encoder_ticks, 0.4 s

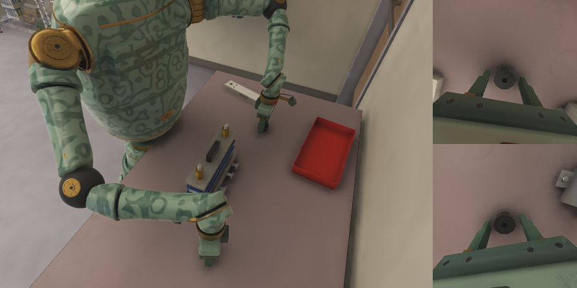R joints 53 30 -53 76 90 -112 -146, 527 -238 20, 0 0 -100, -59 81 0, 61. L joints 93 57 -123 113 92 -69 93, 384 292 24, 0 0 -100, 22 -97 0, 61. Torso joints 381. Base. Camera 705 -496 752, -40 57 -72, 79 61 5
2650,2389,1449,2912,3067,769,382,61,3108,2696,644,3335,3097,1267,3106,61,381,0,0,2048

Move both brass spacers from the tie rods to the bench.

2717,2430,1430,3009,3203,653,655,61,3219,2727,669,3422,3218,1150,3032,61,381,0,0,2048
